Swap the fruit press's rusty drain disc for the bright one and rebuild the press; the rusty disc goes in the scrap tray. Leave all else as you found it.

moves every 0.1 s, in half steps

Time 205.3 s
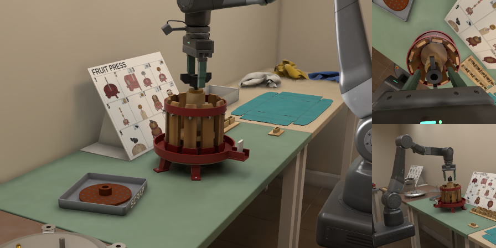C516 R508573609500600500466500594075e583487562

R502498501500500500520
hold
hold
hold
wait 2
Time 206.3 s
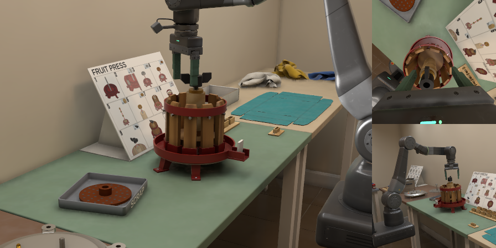C516 R498571611500600500449500586090e575491564

R444498526500450500500
R459500536500450500500
R482500543499450502500
R503500539499448502500
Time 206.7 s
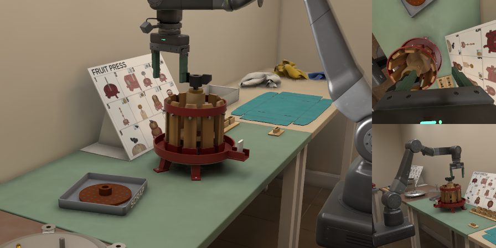C516 R489572618501600500421501561090e566497569

R524498528502448501500
R539498514502450501500
R551498495500450500500
R556500475500448500500
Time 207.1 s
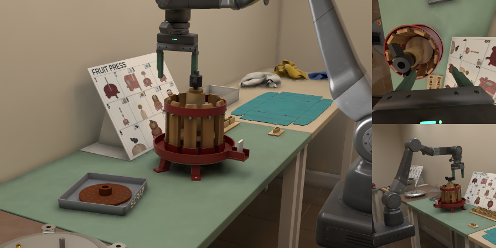C516 R496572622500600500404500527089e571494570

R551500454500448500500
R544500437500448500500
R527500425500450500500
R512500419500450500500
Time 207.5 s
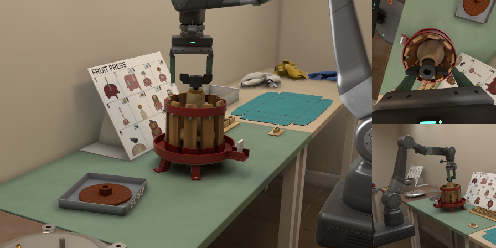C516 R505572610499600501401499488089e581488562

R493500421499450497500
R478500426499450497500
R463500444500450500500
R456498463499450502500
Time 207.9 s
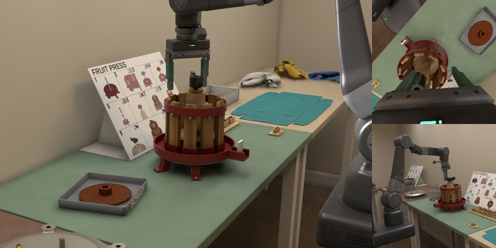C516 R501572595500600501412500452090e581487557

R455500484498450499500
R460500505498450499500
R476500525500450500500
R493500538499448502500
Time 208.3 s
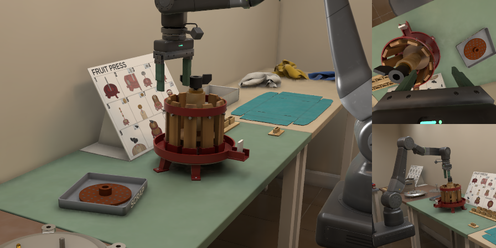C516 R492572595500600500436500423090e574490558

R513500545499448502500
R534498548500450500500
R556498539500450500500
R570498530500448500500
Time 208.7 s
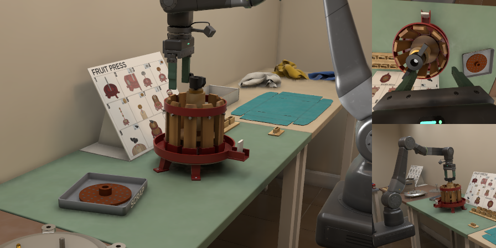C516 R498573604500600499470499405089e577490561

R580500514502448501500
R582500496502450501500
R578500477501450498500
R569500463501450498500
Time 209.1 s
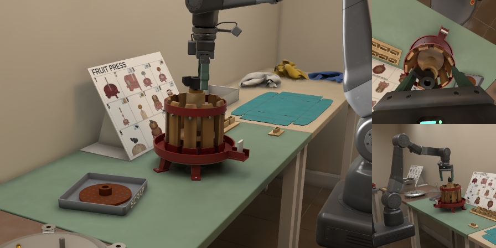C516 R515573604499600500508500400090e590485559

R549500452500450500500
R532498446500450500500
R510498448501450498500
R490500458501448498500
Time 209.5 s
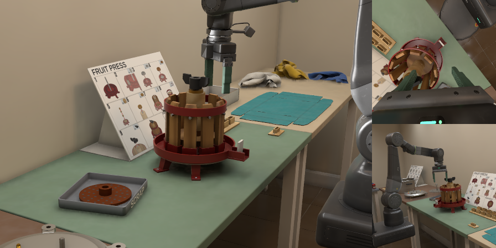C516 R522573594500600500544500410090e599482554

R473502475498448499500
R464500493498450499500
R458500517500450500500
R459500536499450502500
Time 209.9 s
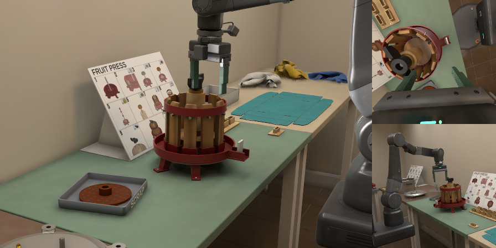C516 R515573592500600500575500434089e593483554

R471502557499450502500
R485502571500448500500
R502500577500448500500
R518500579502450501500
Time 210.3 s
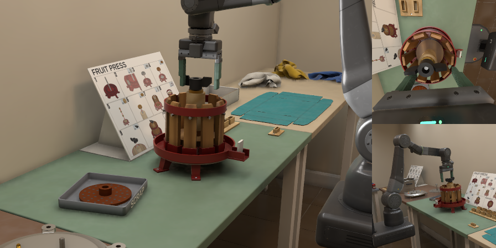C516 R511573606500600499594499467089e586486560

R531500567502454501500
R537500550500462500500
R531498531500472500500
R520498516
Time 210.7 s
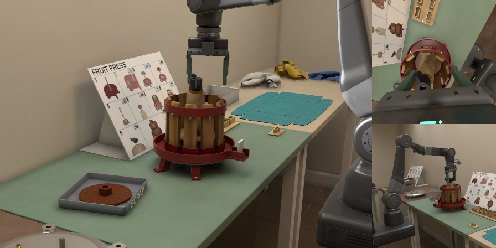C516 R517574618500600499600500495090e587486564

R493500489502528501500
R467504467502566501500
R457504459500580500500
R460502462500574500466
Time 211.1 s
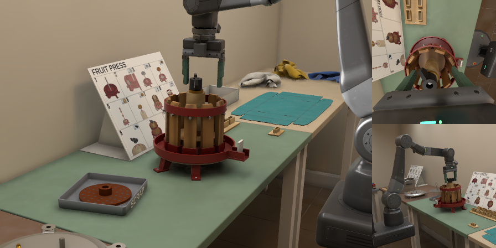C516 R512574613500600500591500459090e585487563

R475500474500550500500
R488500485500526500500
hold
hold
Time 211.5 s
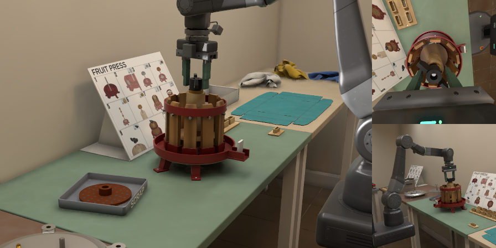C516 R508575609500600500578500438056e583487562

hold
hold
hold
R502498501500506500460
R500500500500516500460
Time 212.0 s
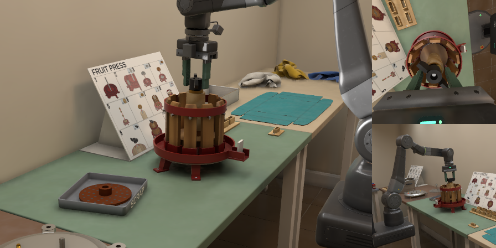C516 R508575609500600500576500435056e583487562

R501500498500532500460
R503498499500550500500
R503498499500570500460
R503498499500586500490
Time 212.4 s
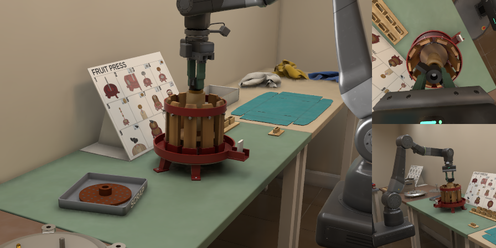C516 R508575609500600500543500410035e582487562

R503498499500592500490
R502498501500592500490
R502498501502588501500
R502498501502582501500
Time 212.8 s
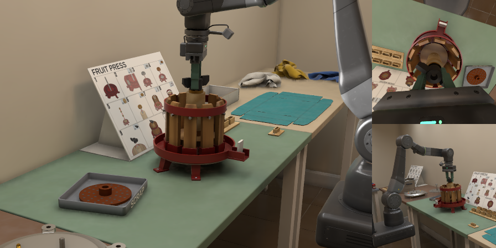C516 R508575609500600500478500403035e582487562

R502498501500570500500
R502498501500558500500
R502498501500546500500
R502498501500538500500
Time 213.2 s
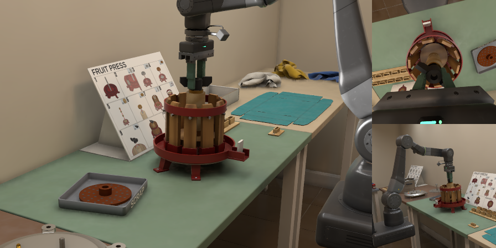C516 R508575609500600500441500419035e582487562

R502498501500534500500
R502498501500534500500
R502498501500532500500
R502498501500532500500
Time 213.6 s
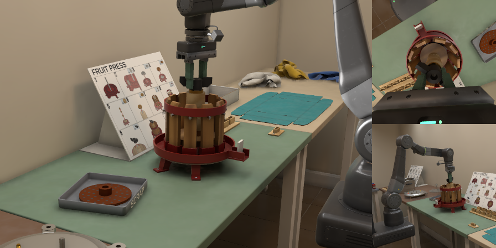C516 R508575609500600500423500436035e583487562

R502498501500532500500
R502498501500534500500
R502498501500534500500
R503498499500534500500
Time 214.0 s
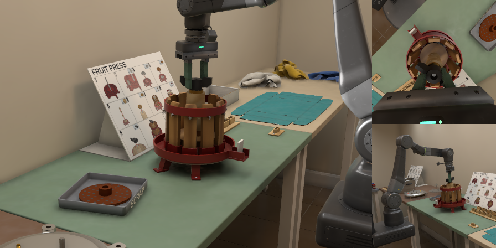C516 R508575609500600500411500454036e582487562

R503498499500530500500
R503498499500494500500
hold
hold
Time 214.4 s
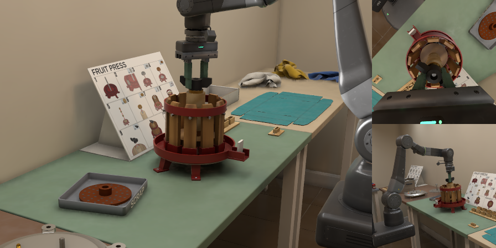C516 R508575609500600500411500454035e583487562

hold
hold
R502498501500498500520
hold
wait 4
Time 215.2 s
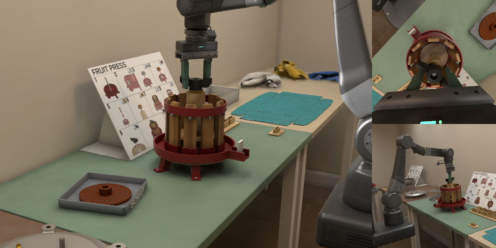C516 R508575610500600500411500454056e582487562

R503494499500498500500
R503478499500494500500
R503456497500488500500
R503432497500482500500
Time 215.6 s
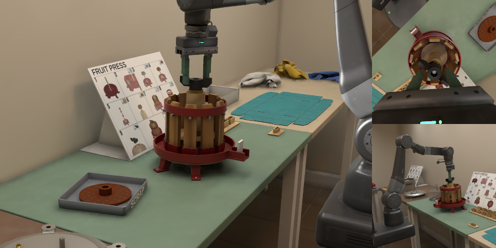C516 R508570609500600500414500450056e584487562

R511420493500478500524
R530422483500482500500
R548432473500490500500
R558444468500496500500
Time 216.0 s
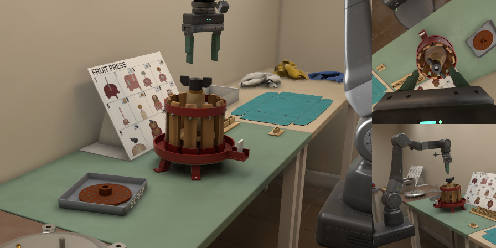C516 R514554606500600500421500439080e592484558

R558458470
R545472476
R529482485500500500500
R513492492
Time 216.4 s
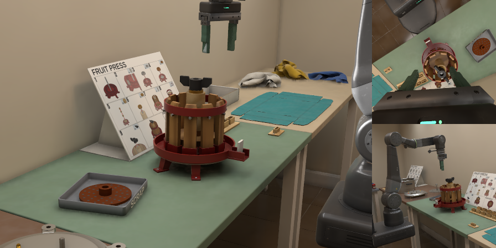C516 R523548601500600500421500439080e602481554

hold
hold
hold
hold
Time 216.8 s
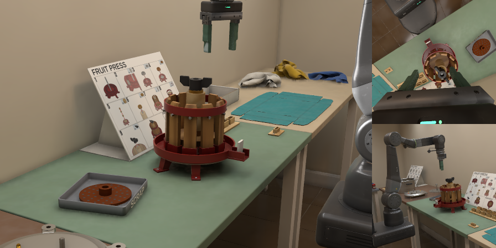C516 R524548601500600500421500439080e603481554

hold
hold
hold
hold
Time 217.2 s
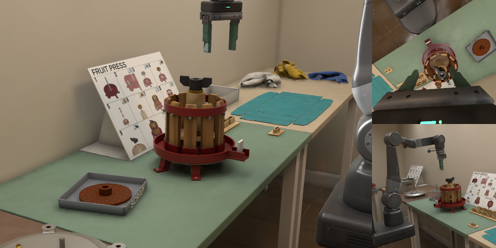C516 R524548601500600500421500439080e603481554

hold
hold
hold
hold
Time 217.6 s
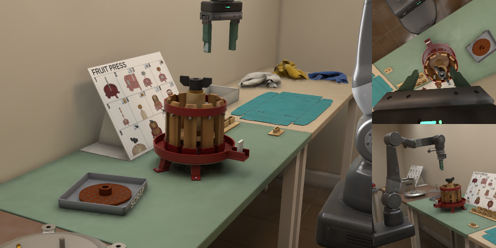C516 R524548601500600500421500439080e603481554

done
